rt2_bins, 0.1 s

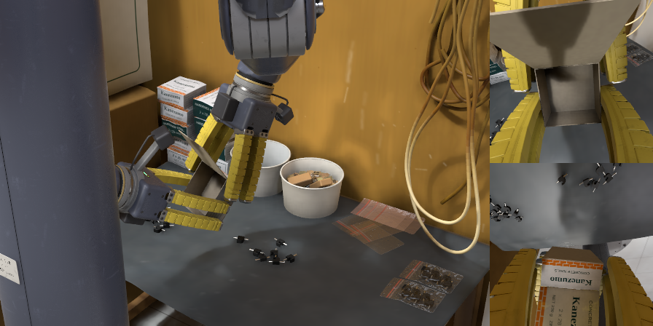R 360 36 153, -39 15 -91, -35 -94 0, 90. L 339 44 127, 83 -31 -47, -35 -94 0, 72. Camera -525 -638 808, 72 50 -48, 57 -82 0

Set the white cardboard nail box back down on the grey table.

0 128 128 128 128 128 128 36 128 128 128 128 128 128 91
